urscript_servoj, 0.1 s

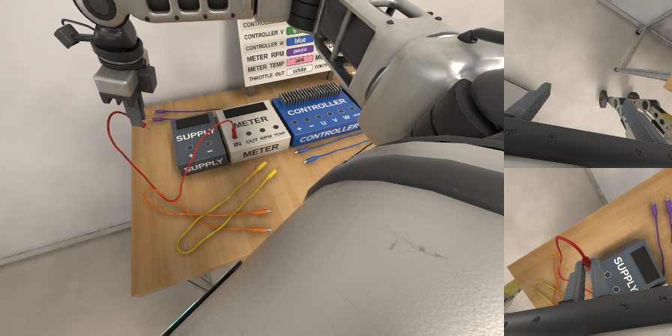R joints 93 34 -90 93 91 -79 11, 504 -103 189, 15 17 -97, 75 -66 -1, 11. L joints -25 66 52 127 84 -111 11, 294 429 216, 20 -3 -98, -15 -99 0, 110. Torso joints 476. Base. Head -43 54. Camera 94 -49 479, 43 -39 -81, -68 -73 0
servoj([1.6255, 0.6017, -1.5722, 1.6244, 1.5820, -1.3718, 0.1835]) # right
rq_move(230) # right
servoj([-0.4357, 1.1569, 0.9028, 2.2096, 1.4603, -1.9337, 0.1873]) # left
rq_move(0) # left
set_torso([0.476])
set_base([0.000, 0.000, 0.0000])
set_head([-0.7452, 0.9494])

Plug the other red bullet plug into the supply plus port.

servoj([1.6115, 0.6848, -1.5739, 1.7668, 1.4937, -1.3041, 0.3971]) # right
rq_move(255) # right
set_base([0.000, 0.000, -0.0002])
